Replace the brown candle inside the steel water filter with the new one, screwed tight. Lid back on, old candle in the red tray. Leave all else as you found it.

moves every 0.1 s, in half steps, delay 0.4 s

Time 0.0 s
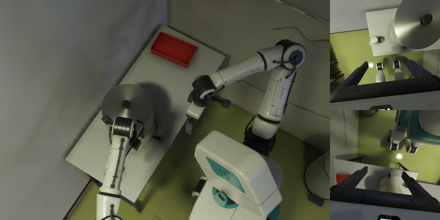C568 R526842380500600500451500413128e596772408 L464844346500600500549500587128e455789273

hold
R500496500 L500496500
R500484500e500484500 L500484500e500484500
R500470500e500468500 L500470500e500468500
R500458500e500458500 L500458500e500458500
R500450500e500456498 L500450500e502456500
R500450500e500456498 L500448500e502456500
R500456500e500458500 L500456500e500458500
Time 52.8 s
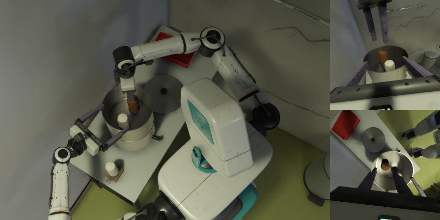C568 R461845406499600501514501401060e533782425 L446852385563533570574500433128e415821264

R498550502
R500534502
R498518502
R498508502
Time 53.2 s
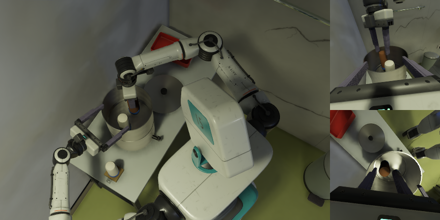C568 R461860406499600501514501401060e533790426 L446852385563532571574500433128e415821264

hold
hold
R498502502498500500460
R498502502498500498460
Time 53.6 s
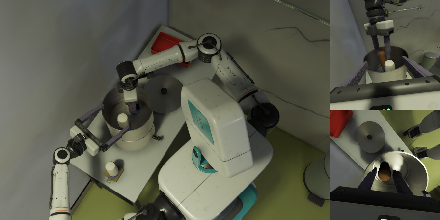C568 R461865406499600501514501401060e533792426 L446852385563531571574500433128e415821264

R498502502500500498460
R498500502500500500500
hold
R498500498498500500460
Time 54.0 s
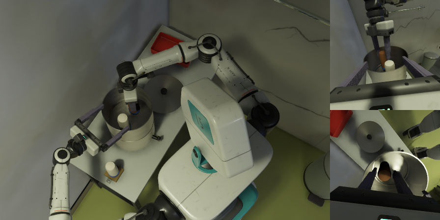C568 R461865406500600500514500401060e533793426 L446852385563531571574500433128e415821264

R498500500498500500490
R498494500498500500490
R498490500498500500490
hold
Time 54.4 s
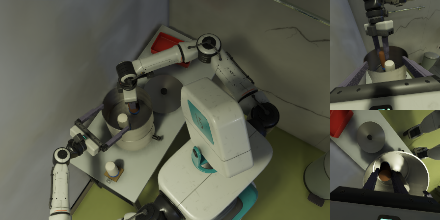C568 R461865406500600501514501401045e533792426 L446852385563531571574500433128e415821264

hold
R498490500
hold
hold
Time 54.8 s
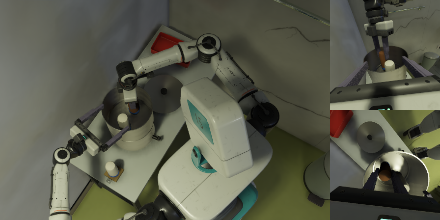C568 R461865406500600501514501401045e533792426 L446852385563531571574500433128e415821264

hold
hold
hold
R500502504
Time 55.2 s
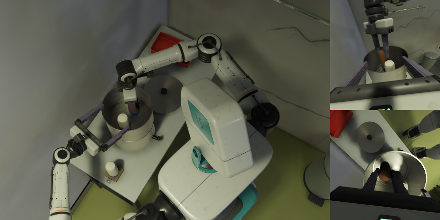C568 R461863406500600500514500401045e533792426 L446852385563531571574500433128e415821264

hold
hold
hold
R498492502
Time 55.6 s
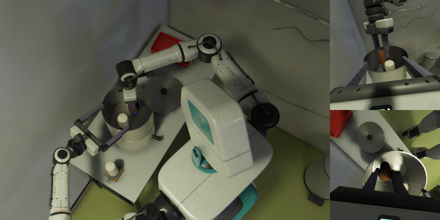C568 R461863406500600500514500401045e533792426 L446852385563531571574500433128e415821264

R498478502
R498454502
R498432502
R498412502
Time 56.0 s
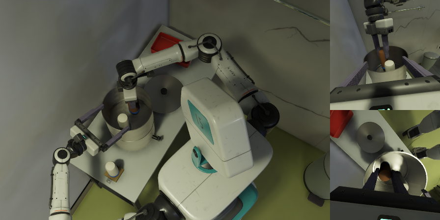C568 R461863406500600500514500401045e533791426 L446852385563531571574500433128e415821264

R498402502
R499398506500502500500 L500522500
R503404512500508500500 L500512500
R509422527502522502500 L500492500
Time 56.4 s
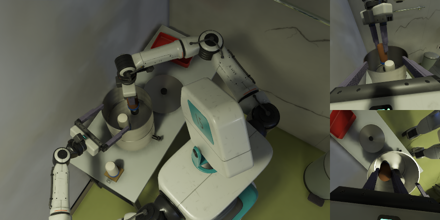C568 R461846406500600500514500401045e533785426 L446852385563531571574500433128e415821264

R515442542503538506500e531464508 L500470498494500503500
R525468563503554510500 L499460490487498505500
R533488580501568512500 L499468478479496506500
R536504589498578514500 L496486467469494508500
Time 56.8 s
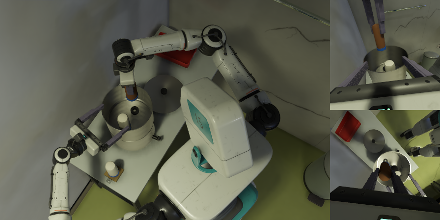C568 R462828409499600501506501400045e535775424 L446852385563534570574500433128e415820264

R536516591498582514500 L491500457458490511500e491444487
R536528587496582516500 L490508450454486513500e493444489
R533538582496582518500 L488512446452484513500e495452495
R531548578494582519500 L488514444452484514500e494458497
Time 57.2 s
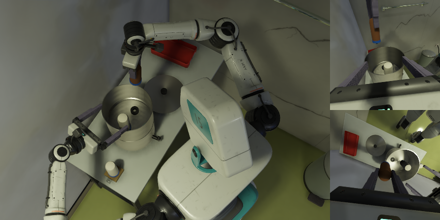C568 R469824428490599504451499413045e548773430 L445846379558550564577492437128e413811261

R529556576492582519500 L486514444454482517460
R528564574488582521500 L486512444453478519460
R526566572487580523500 L486510444455478519460
R528568572485580522500 L487510442457476521460
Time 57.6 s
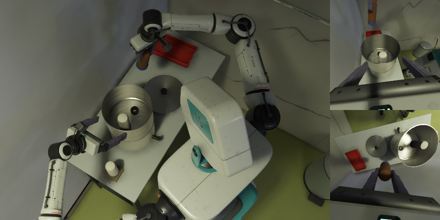C568 R476834446481598510410486459045e562778436 L442848367544576549586481452128e412800259

R528566572483580524500 L487510442459476521470
R528566572481580526500e544530501 L486512446461476522500
R528566572481578526500 L487516452465478522500
R528564572479576526500 L491526461471482521500
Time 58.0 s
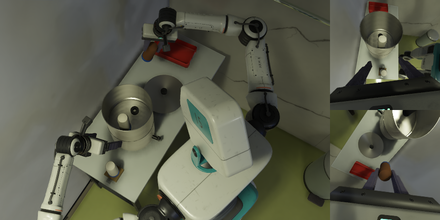C568 R482846460473595513405471512045e574787438 L439850356526592530594482472082e411794262

R526566570475576527500 L494538469478484516500
R526566572474576529500 L496552479484488512500
R528566572472574529500e514520498 L497566490489494509500e498514520
R528564570470572531500e511534495 L502576500e496522520
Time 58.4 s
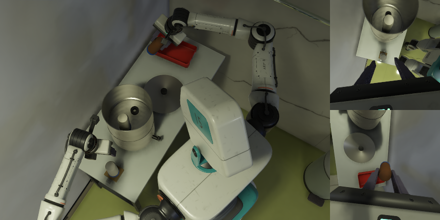C568 R488861475464592518436462566045e583794438 L437854346507599508599494492070e410791269

R526562572470572531500 L503582506e500528516
R528566568468570530500 L503584506
R525560563470562529500 L503576508
R516542548477546522500 L503556506
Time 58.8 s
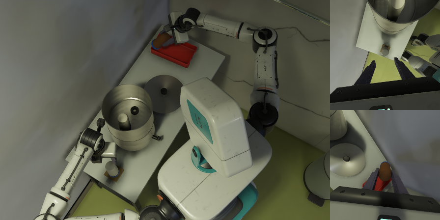C568 R494877493454586522498475597045e586801437 L436869343500600499600500498070e409795273

R511526529486530514500 L502536504
R505512513495514507500 L500516500
L500504500
R500498500500500500500 L500500500500498500500
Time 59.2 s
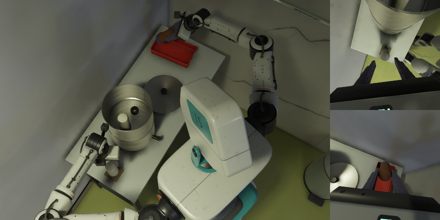C568 R499888505448582525538496592045e584811436 L437883345500600499600500498070e409801277

hold
hold
hold
hold
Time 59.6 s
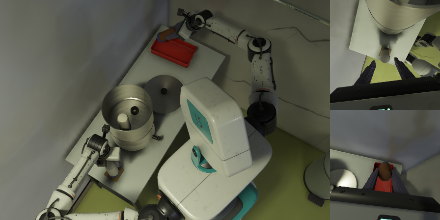C568 R500890506447581526544500590045e583812436 L437885345500600499600500498070e409802277

hold
R500496498
hold
hold
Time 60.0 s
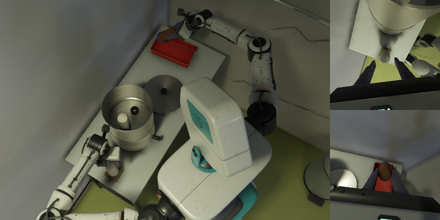C568 R500890506447581526544500590045e583812436 L437885345500600499600500498070e409802277

hold
R498520496 L502520500502500500492
R499542494500498500500 L502540500
R498556496 L502554500
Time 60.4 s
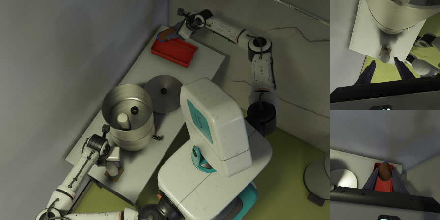C568 R500889506447581526544500590045e584812436 L437885345500600499600500498070e409802277

R498558498500498500500 L502556500
R500548498 L500548500
R500536498500500500508 L500536500
R500520500 L500520500
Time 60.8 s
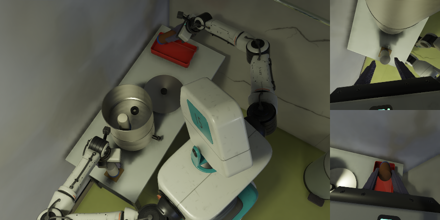C568 R500897505447581525543500590045e581816435 L437893345500600500600500498069e410806278

R500510500 L500510500
hold
R500502500
L500500500500500500460
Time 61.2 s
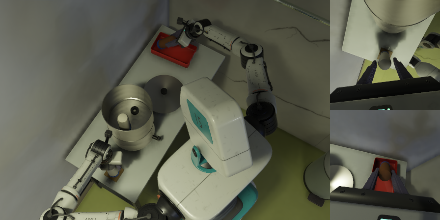C568 R499905505447581525543500590045e577821433 L437901345500600500600500498062e411810279

L500500500500500500460
L500500500500500500460
hold
hold
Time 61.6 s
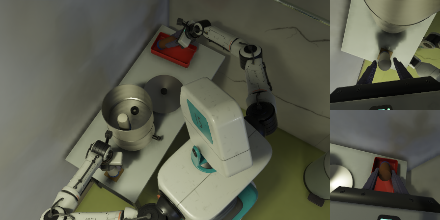C568 R499905505447581525543500590045e577821433 L437901345500600500600500498062e411810279

L500500500500500500460
L500500500500500500490
R506504497 L500500500500500500490
R513510493 L500500500500500500490
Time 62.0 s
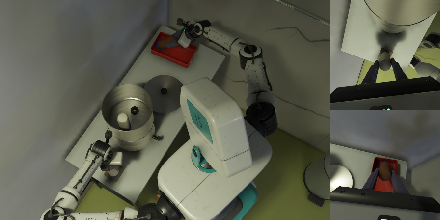C568 R499905505447581525543500590045e577821433 L437901345500600500600500498045e411810279

R521516490
R525524489
R523524489
R526530487
